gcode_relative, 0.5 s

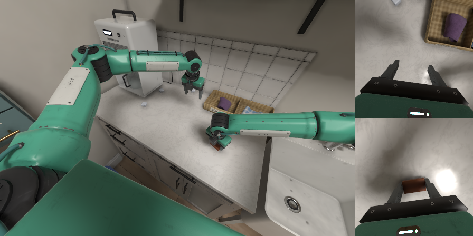R 528 -32 18, 23 -12 -97, -49 -87 -1, 59. L 707 165 163, 25 -5 -97, -18 -98 0, 80. Base. Head 22 46. Camera 131 31 575, 64 26 -72, 37 -93 0

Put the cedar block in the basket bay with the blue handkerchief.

T1 G91 G1 X0.0 Y-0.4 Z9.4 A-0.1 B0.1 C0.0 S48.9
